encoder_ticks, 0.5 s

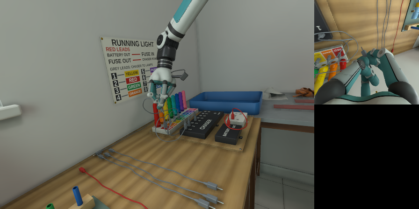R joints 5 35 95 27 51 -52, 649 37 168, 8 35 -93, 87 44 23, 22, tips 0 30 94, 11 -2 143, 10 -6 122, 6 -15 112, -11 -2 143. Torso joints 659. Base. Camera 308 489 319, 59 -77 -24, -80 -58 -13
2107,2447,3126,2358,2625,1460,22,0,30,94,11,-2,143,10,-6,122,6,-15,112,-11,-2,143,659,0,0,2048

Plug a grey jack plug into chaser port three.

2247,2393,3237,2479,2569,900,24,0,28,100,-2,-1,135,6,-9,116,12,-17,100,2,-1,135,659,0,0,2048
